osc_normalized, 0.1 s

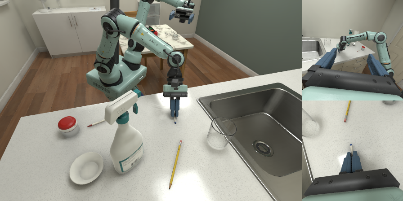R 451 -331 18, 27 -48 -83, -87 -50 0, 7. L 279 92 282, 14 -99 -7, -99 -14 8, 94. Camera 579 -776 487, -36 66 -66, 87 48 1

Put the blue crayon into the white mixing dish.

[-0.022, -0.023, 0.049, 0.000, 0.000, -0.007, 1.00, 0.000, 0.000, 0.000, 0.000, 0.000, 0.000, -1.00]
